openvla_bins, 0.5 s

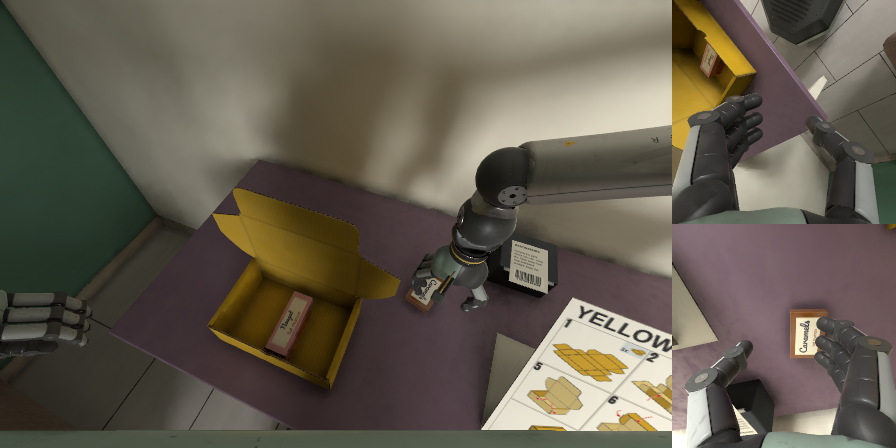R 222 142 621, 2 63 77, -81 -45 39, 73, tips 0 -46 145, 23 45 146, 0 45 146, -23 45 146. L -415 170 459, 40 44 80, -86 50 15, 50, tips 0 35 145, 23 -33 147, 0 -33 146, -23 -33 146. Base. Head 0 52. Camera 658, 0 -61 -79

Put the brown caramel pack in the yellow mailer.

119 106 146 131 132 136 149 128 128 128 128 128 128 128 128 128 128 128 128 128 128 128 128 128 128 100 128 128 128 128 128 128 128 128 128 128 128 128 128 128 128 128 128
